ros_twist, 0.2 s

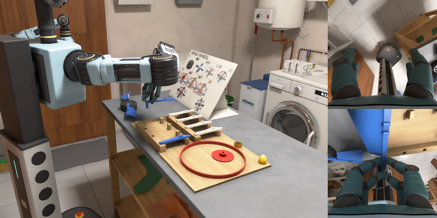R 340 -254 136, -33 16 -93, -50 -86 3, 5, tips 19 -8 130, 19 13 131, -19 5 130, -19 -4 130. L 349 401 216, 0 0 -100, 57 -82 0, 112, tips 19 66 131, 19 -66 131, -19 -66 131, -19 66 131. Base. Camera -475 -1073 553, 69 62 -37, 67 -75 0

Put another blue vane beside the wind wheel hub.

right_twist: {linear: {x: 0.129, y: 0.264, z: 0.003}, angular: {x: -0.10, y: -0.12, z: -0.29}}
right_gripper: {position: 0.000}
right_thumb: {thumb_x: 0.000, thumb_y: 0.000, thumb_z: 0.000}
right_index: {index_x: 0.000, index_y: 0.000, index_z: 0.000}
right_middle: {middle_x: 0.000, middle_y: 0.000, middle_z: 0.000}
right_ring: {ring_x: 0.000, ring_y: 0.000, ring_z: 0.000}
left_twist: {linear: {x: 0.000, y: 0.000, z: 0.000}, angular: {x: 0.00, y: 0.00, z: 0.00}}
left_gripper: {position: 0.112}
left_thumb: {thumb_x: 0.000, thumb_y: 0.000, thumb_z: 0.000}
left_index: {index_x: 0.000, index_y: 0.000, index_z: 0.000}
left_middle: {middle_x: 0.000, middle_y: 0.000, middle_z: 0.000}
left_ring: {ring_x: 0.000, ring_y: 0.000, ring_z: 0.000}
cmd_vel: {linear: {x: 0.000, y: 0.000}, angular: {z: 0.00}}
